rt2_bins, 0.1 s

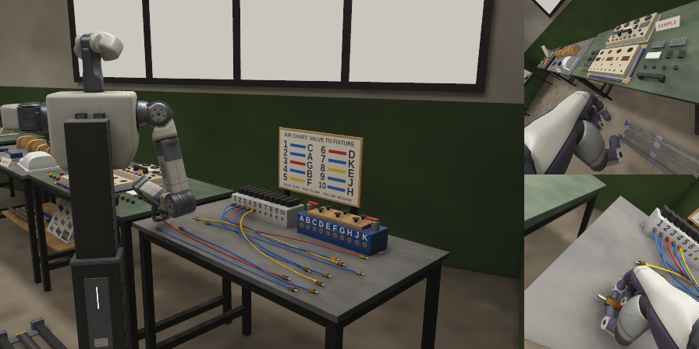R 382 -195 13, 9 8 -99, 54 -84 -2, 2, tips 18 33 107, 19 55 108, 7 44 65, -10 40 58, -21 40 52. L 503 252 317, 0 0 -100, -100 0 0, 15, tips 17 -25 106, 17 -68 107, 6 -44 74, -10 -40 66, -21 -39 60. Base. Camera -1789 -329 728, 96 -15 -22, -15 -99 0

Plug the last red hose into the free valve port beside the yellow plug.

0 127 123 137 134 127 111 255 127 124 130 126 130 131 128 127 127 128 128 128 128 128 128 128 128 128 128 128 128 212 128 128 128 128 128 128 128 128 128 128 128 128 128 128 128 128 128 128
